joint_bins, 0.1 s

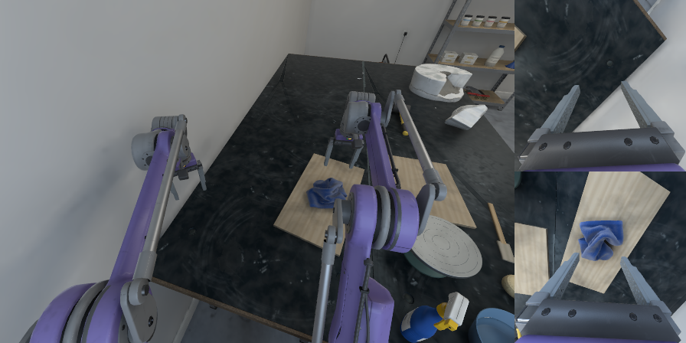R joints 42 33 85 5 84 -6, 432 -583 214, 0 0 -100, 59 80 0, 80. L joints -23 35 80 -3 83 23, 552 -58 214, 0 0 -100, 0 100 0, 80. Torso joints 286. Camera 31 -37 767, 64 -33 -70, -46 -89 0

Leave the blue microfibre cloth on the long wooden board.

done
